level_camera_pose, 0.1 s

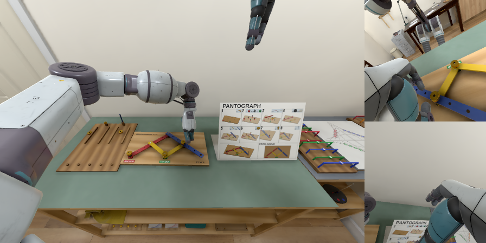R 208 42 433, 0 100 0, 45 0 89, 119, tips 21 -14 152, 30 130 154, 6 130 155. L 24 495 461, -2 100 -1, -13 1 99, 18, tips 24 -31 134, 26 -85 135, 9 -54 91. Base. Camera 570, 0 63 77, 100 0 0
R552510358500600500545500589119t500500500i500500500m500500500 L506624365498600499487501599018t500500500i500500500m500500500 B500500500

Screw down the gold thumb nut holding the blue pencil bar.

R552511359500600500545500589119 L505624365499600497451502587019t500501500i500499500m500500502
